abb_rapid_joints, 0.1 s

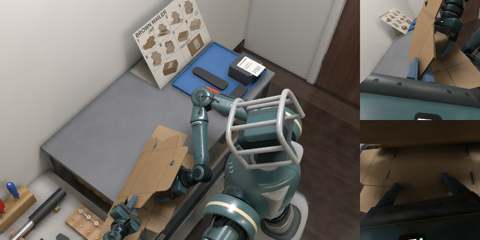R joints 86 1 -112 119 -154 86 -71, 379 96 18, 72 28 -64, 36 -93 0, 110. L joints 43 80 -58 106 -24 55 -135, 409 229 100, 14 -95 -29, -76 8 -64, 11. Torso joints 298. Base. Camera -81 859 1666, 27 -53 -80, -88 -47 2
T_ROB_R: MoveAbsJ [86.1,1.2,-111.9,118.8,-153.8,85.9,-71.0], vmax, fine, tool0;
T_ROB_R: g_MoveTo 110.0;
T_ROB_L: MoveAbsJ [42.7,79.8,-58.2,105.6,-23.7,54.8,-135.4], vmax, fine, tool0;
T_ROB_L: g_MoveTo 11.4;
Set_torso [297.8];
Set_base [0.0,0.0,0.0];

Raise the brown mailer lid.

T_ROB_R: MoveAbsJ [85.5,1.4,-112.4,118.0,-153.1,84.8,-71.3], vmax, fine, tool0;
T_ROB_L: MoveAbsJ [49.4,75.6,-58.5,100.3,-27.7,58.6,-115.4], vmax, fine, tool0;
T_ROB_L: g_MoveTo 10.9;
Set_base [0.0,-0.1,0.0];
